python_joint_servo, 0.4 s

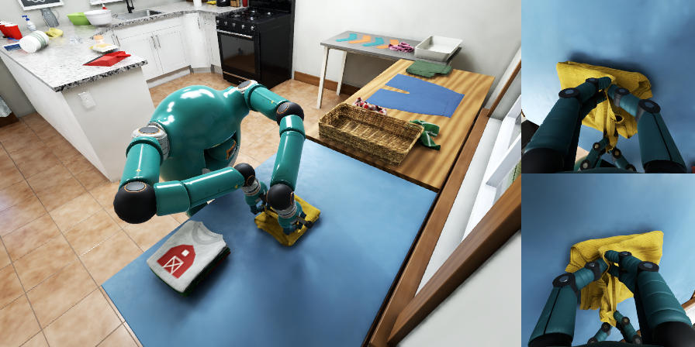R joints 117 63 -91 125 94 -52 -4, 403 -30 847, 0 38 -93, 0 93 38, 0, tips 0 -8 144, 12 4 146, -12 5 147. L joints 131 13 -108 55 -69 91 -27, 544 -25 850, 0 39 -92, 0 -92 -39, 0, tips 0 6 145, 12 -3 147, -12 -6 147. Torso joints 387. Base. Camera 838 -491 1574, -52 54 -66, 73 68 -3
right.servo_j([2.045, 1.097, -1.593, 2.184, 1.635, -0.905, -0.066])
right.gripper.move(0.000)
right.move_thumb(0.000, -0.008, 0.144)
right.move_index(0.012, 0.004, 0.146)
right.move_middle(-0.012, 0.005, 0.147)
left.servo_j([2.292, 0.228, -1.877, 0.964, -1.212, 1.590, -0.466])
left.gripper.move(0.000)
left.move_thumb(0.000, 0.006, 0.145)
left.move_index(0.012, -0.003, 0.147)
left.move_middle(-0.012, -0.006, 0.147)
torso.move(0.387)
base.move(0.000, 0.000, 0.000)

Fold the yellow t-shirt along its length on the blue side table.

right.servo_j([1.990, 1.137, -1.600, 2.200, 1.604, -0.848, -0.101])
right.move_thumb(0.000, 0.014, 0.132)
right.move_index(0.012, -0.014, 0.136)
right.move_middle(-0.012, -0.016, 0.136)
left.servo_j([2.267, 0.150, -1.897, 0.868, -1.228, 1.616, -0.481])
left.move_thumb(0.000, -0.019, 0.130)
left.move_index(0.012, 0.016, 0.136)
left.move_middle(-0.012, 0.015, 0.136)
